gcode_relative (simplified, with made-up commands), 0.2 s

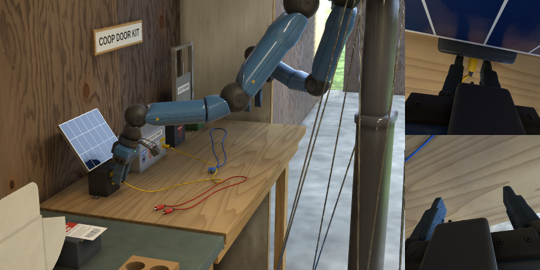R 489 -272 122, 0 0 -100, 0 -100 0, 94. L 533 594 55, 30 6 -95, 21 -98 0, 30. Base. Camera -685 2079 732, 50 -82 -27, -86 -52 -1

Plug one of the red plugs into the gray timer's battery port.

G4 P0
